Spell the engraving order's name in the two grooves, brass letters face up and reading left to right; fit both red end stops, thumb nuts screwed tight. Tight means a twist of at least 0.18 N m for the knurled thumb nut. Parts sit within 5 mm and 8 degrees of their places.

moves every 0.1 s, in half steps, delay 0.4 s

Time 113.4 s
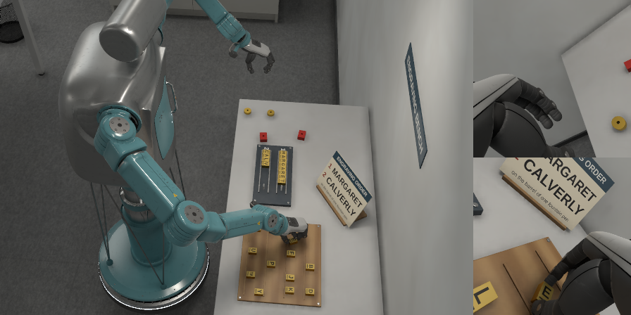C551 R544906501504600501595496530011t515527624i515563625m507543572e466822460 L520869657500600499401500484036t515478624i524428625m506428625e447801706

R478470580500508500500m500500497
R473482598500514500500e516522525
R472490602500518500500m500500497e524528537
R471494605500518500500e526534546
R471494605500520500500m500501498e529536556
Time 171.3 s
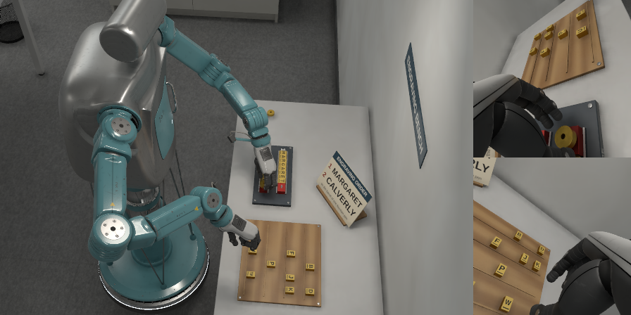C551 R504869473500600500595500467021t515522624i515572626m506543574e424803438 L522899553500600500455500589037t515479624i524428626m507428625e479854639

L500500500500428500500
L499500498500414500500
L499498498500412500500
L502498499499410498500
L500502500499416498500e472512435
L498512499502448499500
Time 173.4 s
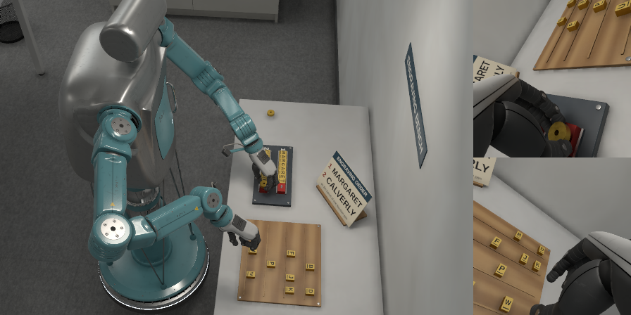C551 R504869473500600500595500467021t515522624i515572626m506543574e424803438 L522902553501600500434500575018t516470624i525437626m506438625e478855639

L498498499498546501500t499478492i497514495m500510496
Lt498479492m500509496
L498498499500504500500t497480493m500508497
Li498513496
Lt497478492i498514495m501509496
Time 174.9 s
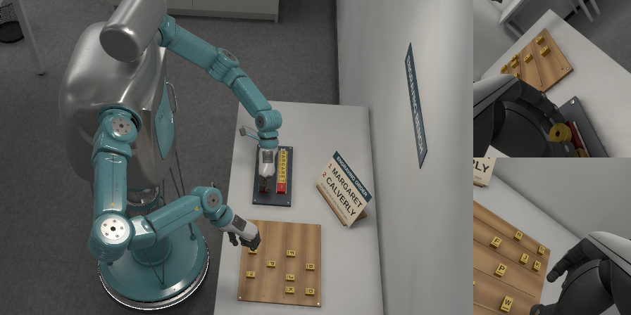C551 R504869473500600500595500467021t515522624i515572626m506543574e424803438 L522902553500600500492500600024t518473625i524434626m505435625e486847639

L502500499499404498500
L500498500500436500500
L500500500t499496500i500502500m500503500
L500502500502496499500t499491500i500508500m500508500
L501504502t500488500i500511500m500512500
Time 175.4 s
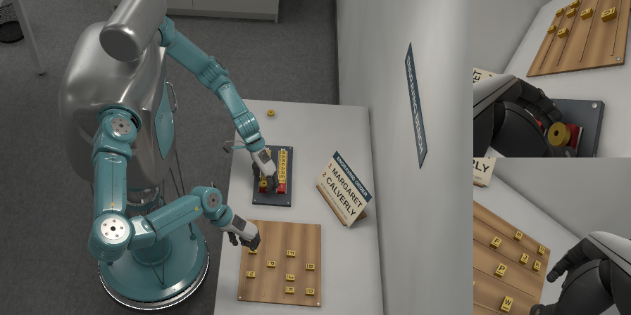C551 R504869473500600500595500467021t515522624i515572626m506543574e424803438 L522902553500600500425500566037t516479625i524427626m506427625e476856637

Lt500497499i500501500m500502499
Lt501487496i499503498m500504497
Lt503474490i498509496m499510494
L502500499500502500500t504465485i498516495m499515493
L502500499500522500500
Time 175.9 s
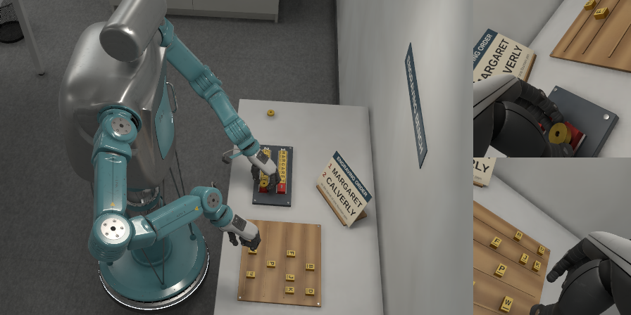C551 R504869473500600500595500467021t515522624i515572626m506543574e424803438 L522902553500600500410500543023t515472625i524435625m506435626e472860632

L502498499500544500500i498515495m500516494
L502498499500556500500m500515494
L501500498498560501500t500467485i497516494
L499500496498560501500m500512495
L499498496500560500500
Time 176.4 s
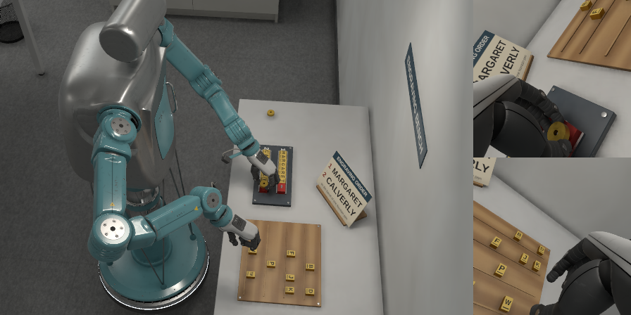C551 R504869473500600500595500467021t515522624i515572626m506543574e424803438 L522902553500600500415500552019t518469624i524435625m506436624e474858635

L499498496500560500500
L499498496498558501500t496468485i498517494
L497498497498558501500
L497498497500558500500
L496498495500540500500t493469486
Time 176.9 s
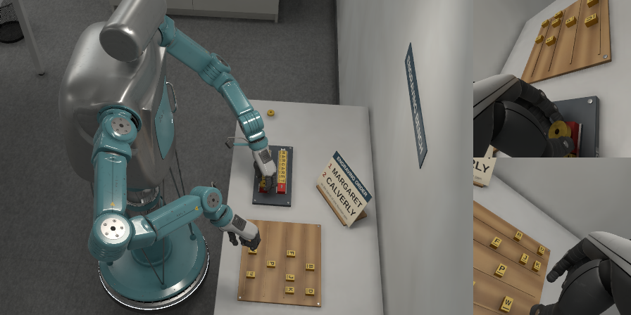C551 R504869473500600500595500467021t515522624i515572626m506543574e424803438 L523902554500600501453500589018t521469623i524435625m506438624e482850641

hold
Lt490468486m500509496
hold
Lt494474490i498514496m500507497
Lt496490497i499505499m500503499
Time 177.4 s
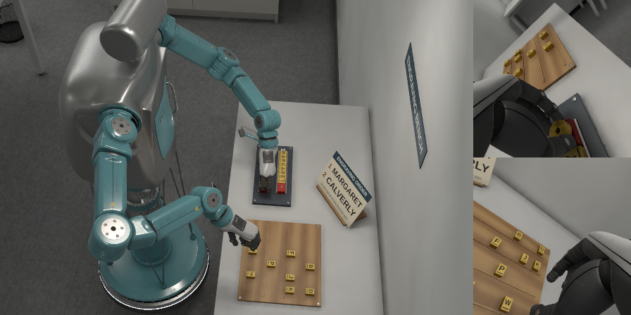C551 R505869473500600500595500467021t515522624i515572626m506543574e424803438 L523903553501600500493500600016t523468623i524435625m506440623e487845638

L495496497t500501500i500499500m501500500
Lt500501500m501499500
L493496498t499502500i500499500m501498500
L493478506t499502500i500498500m500498500
L498460521t498505500i500495500m500495500
L507468558501496502500t495507500i500495500m500493500
L509488591501492502500t494506500i500497500
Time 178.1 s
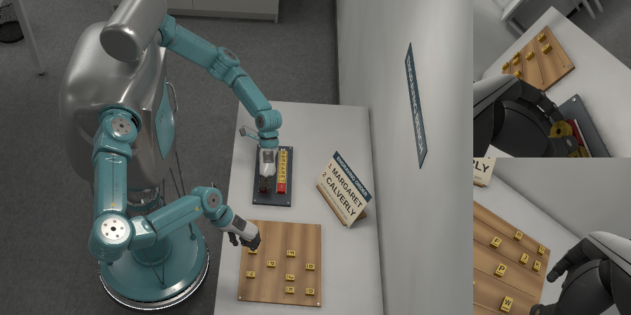C551 R505869473500600500595500467021t515522624i515572626m506543574e424803438 L523902553501600500495500600021t524471624i524433625m506438624e487845638

L510500610500474500500t494503500
L511504614500456500500
L513506613500444500500
L513506611501440502500t499501500
L511506612501436502500
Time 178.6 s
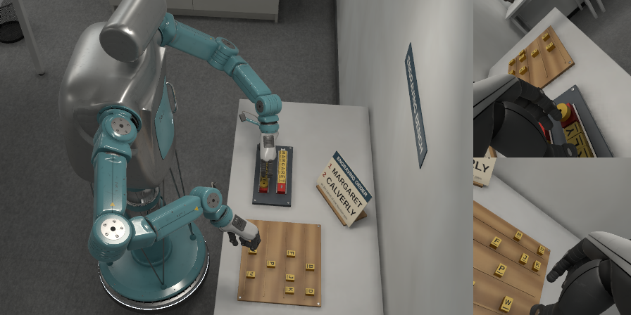C551 R504869473500600500595500467021t515522624i515572626m506543574e424803438 L524896568500600500490500599035t519478624i524428625m506429625e487843649

L511506612500432500500
L513506611500432500500e443490561
L513506611500432500500e447488554
L513506611500434500500
L513506611500436500500
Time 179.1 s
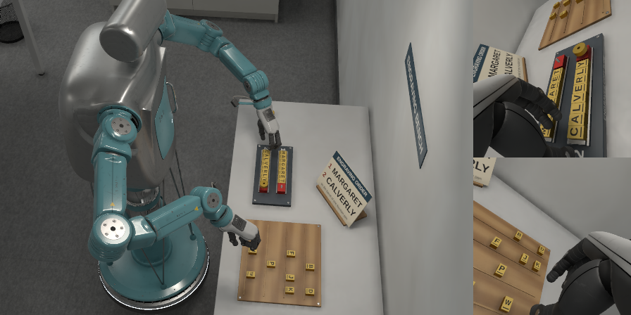C551 R504869473500600500595500468021t515522624i515572626m506543574e424803438 L527898601500600500435500576036t516479624i524428625m506428625e469843678

L512508609500440500500
L510512603500448500500
L509520579500466500500
L506528548502484499500
L503522524
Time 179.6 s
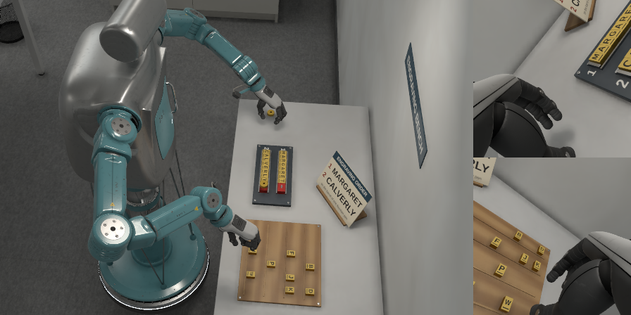C551 R504869473500600500595500467021t515522624i515572626m506543574e424803438 L531899631500600499403501525036t516479624i524428625m506428625e456840689

hold
L500500500500500500500
hold
hold
hold
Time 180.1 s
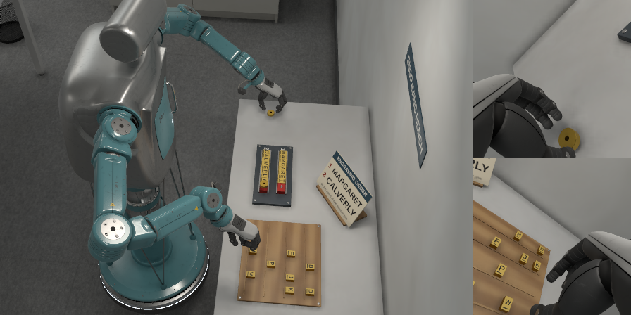C551 R504869473500600500595500467021t515522624i515572626m506543574e424803438 L532904643501600500400501509036t516479624i524428625m506428625e452839692

hold
L499500498
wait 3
L500512500
L500522500t499498500i500502500m501502500
L500524500t499496500i500504500m501504500
L500520500
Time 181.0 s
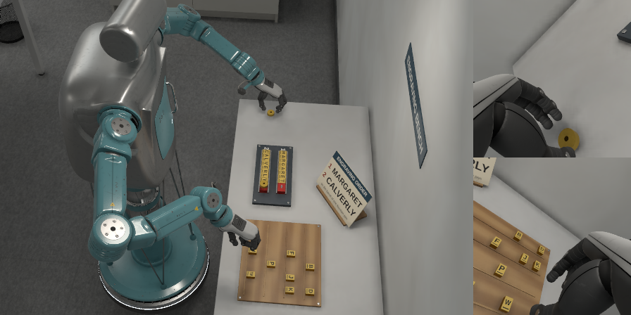C551 R504869473500600500595500467021t515522624i515572626m506543574e424803438 L532904643501600500400501509036t516479624i524428625m506428625e452839692

L498512499t500497500i500504500m500504500
Lt500497500i500504500m500504500
L500502500i500504500m500504500
Lt500497500i500504500m500504500
Lt500502500i500504500m500499500
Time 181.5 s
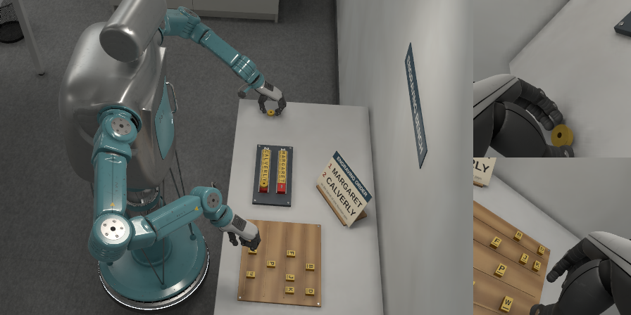C551 R504869473500600500595500467021t515522624i515572626m506543574e424803438 L532909643501600500400501509029t515475624i524431625m507432625e452842690

Lt500501500i499500500m500499500
Lt500495499i499501499m500502499
Lt501490498i499503499m499505499
Lt501493499i500503499m499503499
L499500502t501493499m500503499
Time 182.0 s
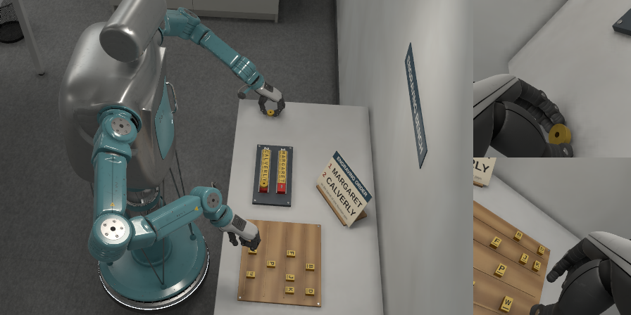C551 R504869473500600500595500467021t515522624i515572626m506543574e424803438 L532909643501600500400501509025t515475624i524436625m507435625e452842690

Li499504499m500504499
Lt500492498i499504499
hold
Lm500504499
L502490499
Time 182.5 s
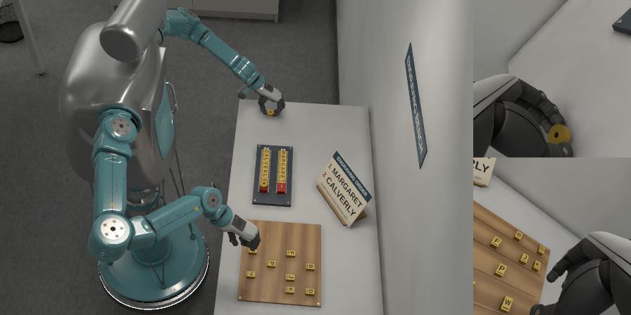C551 R504869473500600500595500467021t515522624i515572626m506543574e424803438 L532909643501600500400501509022t515473624i524436625m506436625e452842690

L501470498
L502458479500498500500
L502458443501494502500
L506466415500486500500t500491498i500505499m500505498e534536454
L506482402500480500500t501490498m500506498e540550432
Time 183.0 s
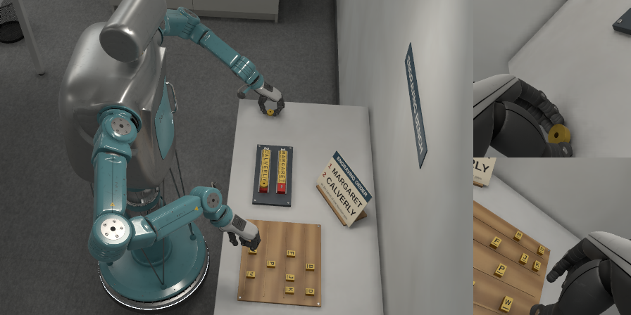C551 R504869473500600500595500467021t515522624i515572626m506543574e424803438 L532908643501600500400501509022t515473624i523436625m506436625e452841690

L506492396500474500500t501488497i499506498m500507497e541556415
L506496396500472500500
L506496396500472500500
L506498396500470500500i499505499
L506496394500468500500
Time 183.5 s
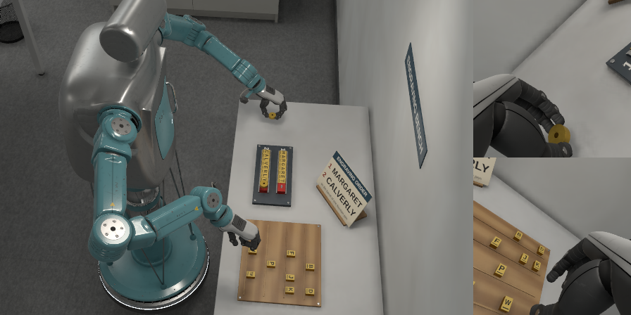C551 R504869473500600500595500467021t515522624i515572626m506543574e424803438 L533899625500600500400500497021t515473624i524437625m507436625e461850677

L504496394500470500500
L504496396500470500500e529504381
L506496396500470500500e529492381
L506496396500470500500e524480380
L504498394500472500500e531462386
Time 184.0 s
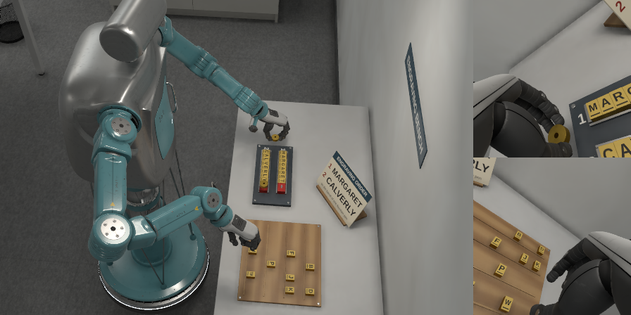C551 R504869473500600500595500467021t515522624i515572626m506543574e424803438 L534898596500600500405500469021t515473624i523437625m507436625e470860646

L504496396500474500500e537444393
L507498400500476500500e532430392
L506498415499482498500e521432404
L504500436e509444426
L503502461e503464455
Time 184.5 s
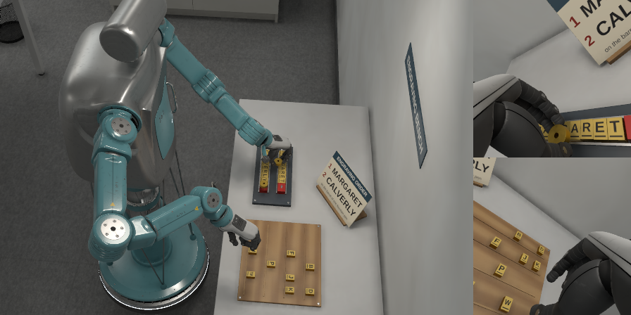C551 R504869473500600500595500467021t515522624i515572626m506543574e424803438 L536898568500600500417500445021t515473624i523437625m507436625e478852614

L502500485498500501500
L501500498t501490498m499506498
Lt501492498i500503499m499505498
hold
L501502502t501491498
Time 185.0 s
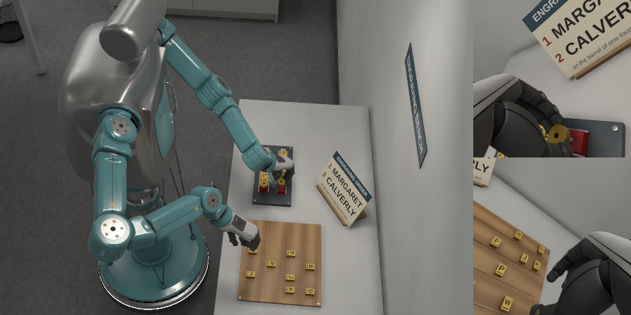C551 R504869473500600500595500467021t515522624i515572626m506543574e424803438 L537898551500600500423501436021t515473624i523437625m507436625e481840598

L503506503
L506510505
L504512507e507496504
L502512506e507494504
L501512502e504496499
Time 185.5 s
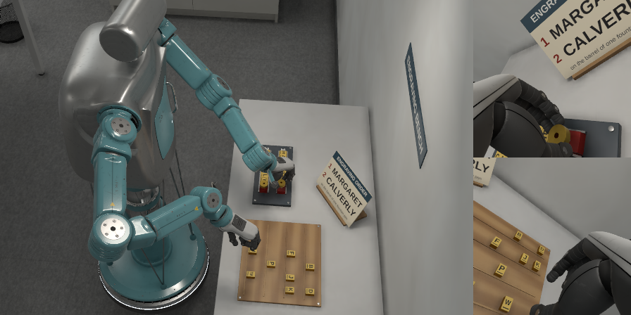C551 R504869473500600500595500467021t515522624i515572626m506543574e424803438 L537898551500600500423500436021t515473624i524437625m506436625e481839598

L500510500e501498496
L500504500e501498498
Le499500498
Lt501489497i499504499
Lt501487497i499505499m500506498
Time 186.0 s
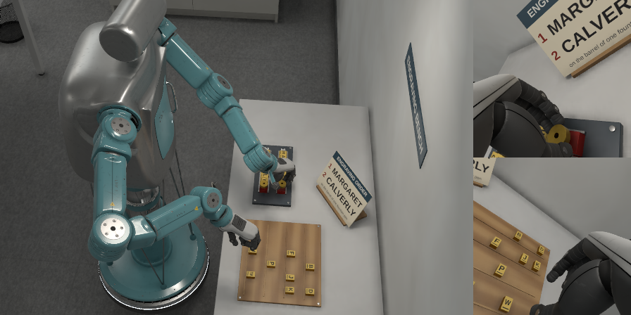C551 R504869473500600500595500467021t515522624i515572626m506543574e424803438 L538901551500600500423500436021t515473624i524437625m506437625e482839598

L502502499500520500500e517504530
L502502499500558500500e541504580
L501502502500588500500
L499502502500598500500
L501502502500598500500
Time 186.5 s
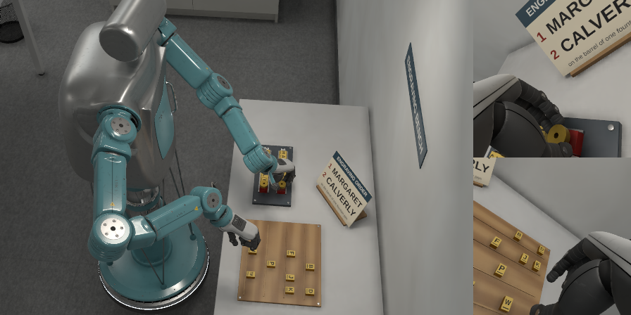C551 R504869473500600500595500467021t515522624i515572626m506543574e424803438 L538901551500600500422500438021t515473624i524438625m506437625e483839600

L501502502500598500500
L501502502500598500500
L501502502500598500500e524466558
L502502501500592500500t498487497
L502502501500582500500
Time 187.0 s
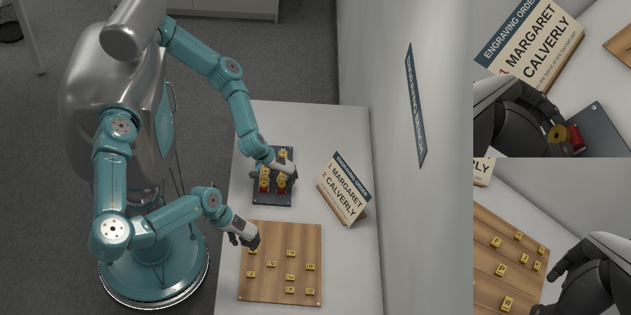C551 R504869473500600500595500467021t515522624i515572626m506543574e424803438 L537901551500600500400500503021t516473624i524438625m506437624e490840622

L503502503500572500500t498488497m500504499
L505500503500548500500t499495499i500502500m500502500
L504500501498522501500t500501500i499500500m500500499
L502500499i500499500m500499500
L501500498t500502500i500499500m500498500
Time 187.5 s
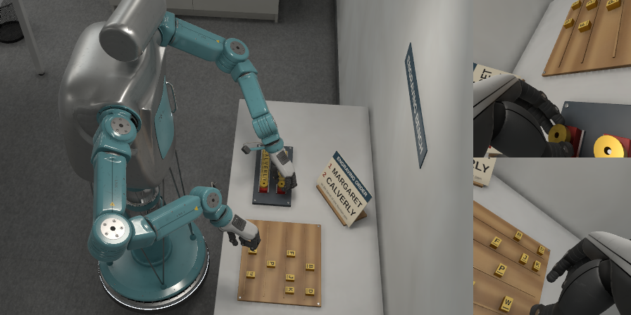C551 R504869473500600500595500467021t515522624i515572626m506543574e424803438 L537901551500600500436500577021t516473624i524438625m506437624e496832635

L503500491t500502500i500498500m500497501
L506500484t500504500i500496500m500495500
L512500486t499504499i500493499m500493500
L520500492i500494500m500494500
L525500493
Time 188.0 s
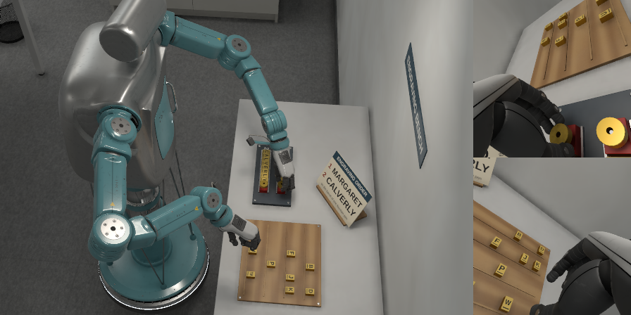C551 R504869473500600500595500467021t515522624i515572626m506543574e424803438 L538901551500600500455500589025t516476625i524436626m506436625e497829634

L523500487t498495499
L515498479t498493500
L505498474t500491500
L496498472t502490500
L486500473t505490500
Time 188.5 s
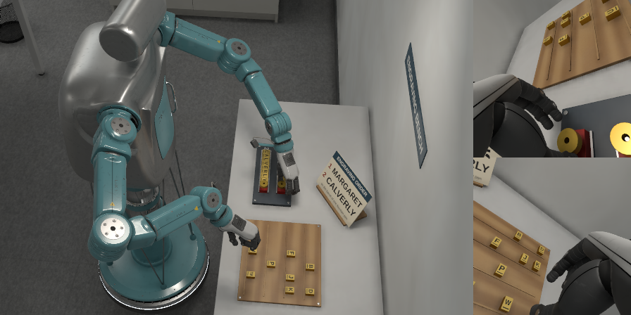C551 R504869473500600500595500467021t515522624i515572626m506543574e424803438 L542901549500600500455500589043t516486624i524428625m506428625e497829628

L480500481t507493500
L471500486t510494500e504494505
L467500495t514498501
L469502507t515505502
L484504522t509509502
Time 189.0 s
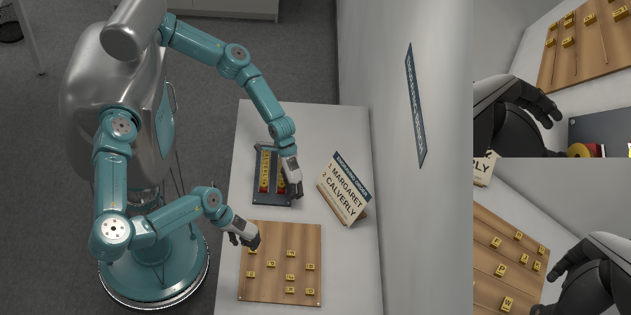C551 R505869473500600500595500467021t515522624i515572626m506543574e424803438 L543901544500600500455500589037t507480624i524428626m506428625e496830623

L494504527t504510502
L503502524t499509501
L511502522t497509501
L520500517t495507500
L526500511t494505500
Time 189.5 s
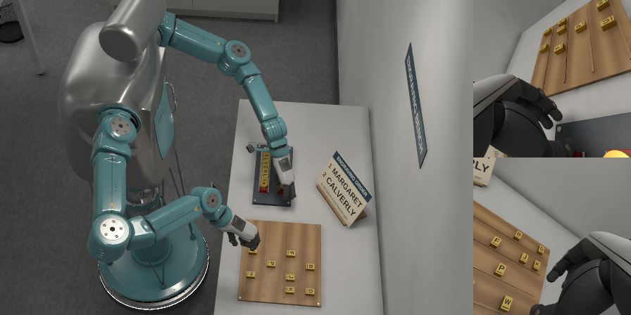C551 R504869473500600500595500467021t515522624i515572626m506543574e424803438 L537901545500600499455500589030t523473624i524428626m506428625e497829629

L527500500t493502500
L524498489t492497500
L517498480t491494499
L507498475t494490499
L496498472t497489499
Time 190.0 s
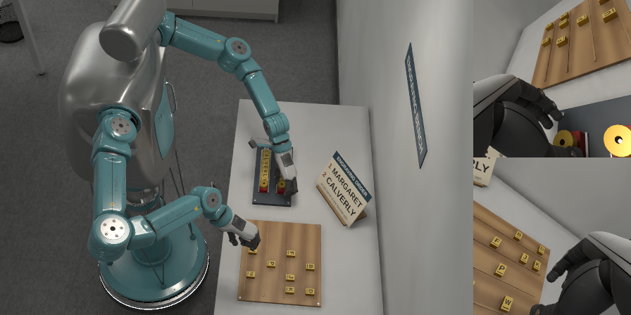C551 R504869473500600500595500467021t515522624i515572626m506543574e424803438 L540902549500600500455500589044t522487625i524428626m506428625e497829629

L488498472t502489499
L479500477500500500500t506490500
L473500485t510492500
L468502497t512496501
L468502505t513502502e506494525
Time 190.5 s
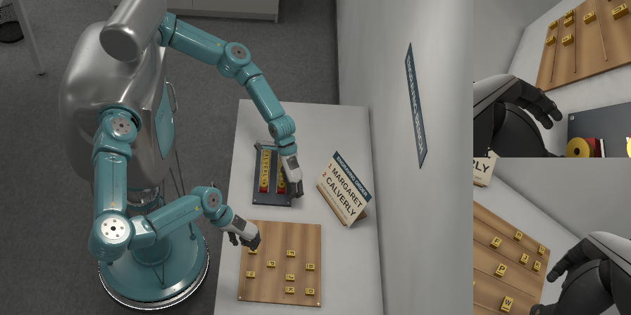C551 R505869473500600500595500467021t515522624i515572626m506543574e424803438 L543901545500600500455500589041t506484624i524428626m506428625e497829623

L479504519t512509502
L494504527t508512502
L504502528t503514502
L512502526t498513502
L512502517t496511502
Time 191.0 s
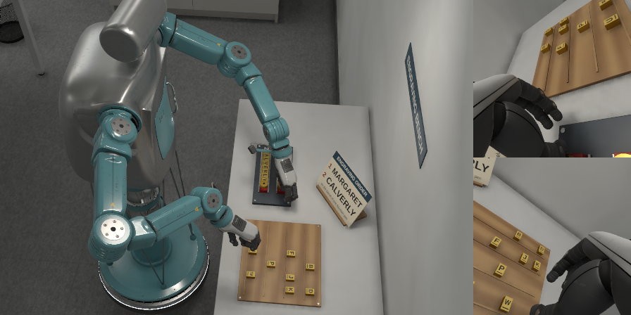C551 R504869473500600500595500467021t515522624i515572626m506543574e424803438 L537901543500600500456500590024t516467622i524428626m506428625e498828627

Lt494507501
L505500503t493503500
Lt494497500
Lt496495500
L506500500t497494499
